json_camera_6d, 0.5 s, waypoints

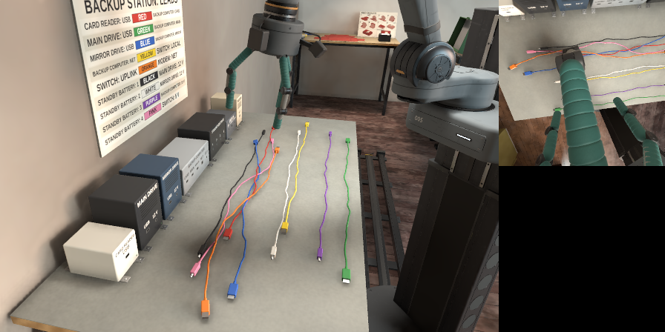R 26 -113 800, -16 86 48, -40 -50 77, 128. Base. Camera 552, 1 -89 -45
{"arm": {"position": [0.026, -0.113, 0.800], "rotation": [-0.905, 0.071, -0.419, -0.395, -0.502, 0.769], "gripper": 0.128}, "base": [0.000, 0.000, 0.000]}

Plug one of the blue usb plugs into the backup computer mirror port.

{"arm": {"position": [-0.035, -0.091, 0.890], "rotation": [-0.696, -0.256, -0.671, -0.348, -0.697, 0.627], "gripper": 0.128}, "base": [0.000, 0.000, 0.000]}
